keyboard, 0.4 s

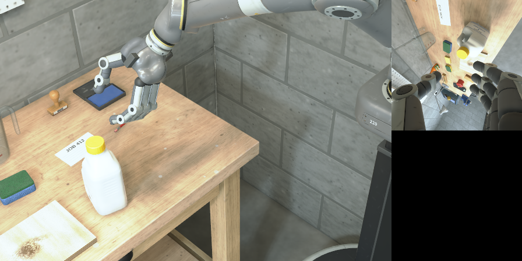R -232 844 1083, -64 77 -8, 61 44 -66, 68, tips 0 -47 176, 30 44 178, 0 44 178, -30 44 178. Camera 1168, -3 66 75, 100 5 0

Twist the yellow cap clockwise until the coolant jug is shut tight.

> a26 f27 w2 k1 q19 l13 x6 thumb 0 1 0 index 0 -1 0 middle 0 -2 0 ring 0 -1 0
